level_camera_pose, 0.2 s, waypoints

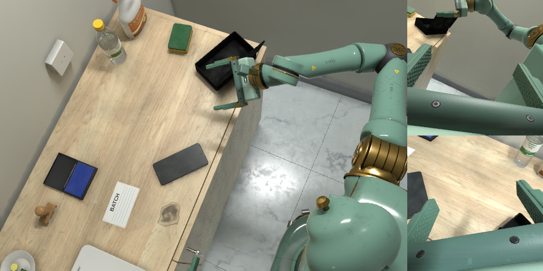R -77 1109 483, -89 46 3, -15 -35 93, 104. L -66 1028 1, 30 7 95, 92 -27 -27, 110. Camera 1313, -9 95 29, 100 10 0
R481777371411546503485465593104 L483757250530507595592473473110

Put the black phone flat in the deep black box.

R476778369414552503483467593104 L484757250
